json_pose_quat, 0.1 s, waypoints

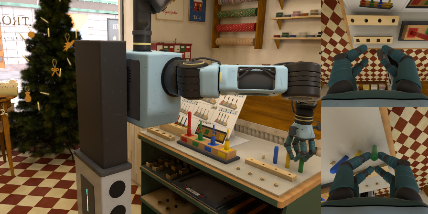R 514 -349 72, 0 0 -100, -34 -94 0, 11, tips 18 -14 130, 19 13 130, -19 7 128, -19 -9 128. L 371 281 195, 0 -1 -100, 0 -100 1, 30, tips 18 23 131, 19 -23 131, -19 -23 131, -19 23 131. Base. Camera -482 -801 481, 59 77 -23, 79 -61 1
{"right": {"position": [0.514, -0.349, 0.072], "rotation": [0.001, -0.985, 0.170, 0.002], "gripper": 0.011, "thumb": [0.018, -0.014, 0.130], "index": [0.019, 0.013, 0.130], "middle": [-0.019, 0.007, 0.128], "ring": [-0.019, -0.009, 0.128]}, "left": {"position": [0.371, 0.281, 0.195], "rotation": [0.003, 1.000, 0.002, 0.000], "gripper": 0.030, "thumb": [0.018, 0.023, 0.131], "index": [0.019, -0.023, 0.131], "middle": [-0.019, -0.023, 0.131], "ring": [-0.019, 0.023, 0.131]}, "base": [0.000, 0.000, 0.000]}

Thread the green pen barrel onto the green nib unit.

{"right": {"position": [0.513, -0.348, 0.162], "gripper": 0.000, "thumb": [0.018, -0.007, 0.127], "index": [0.019, 0.002, 0.125], "middle": [-0.019, 0.003, 0.126], "ring": [-0.019, -0.005, 0.126]}, "left": {"rotation": [0.000, 1.000, 0.000, 0.000], "gripper": 0.031, "thumb": [0.018, 0.025, 0.131], "middle": [-0.019, -0.022, 0.131]}, "base": [0.000, 0.000, -0.001]}
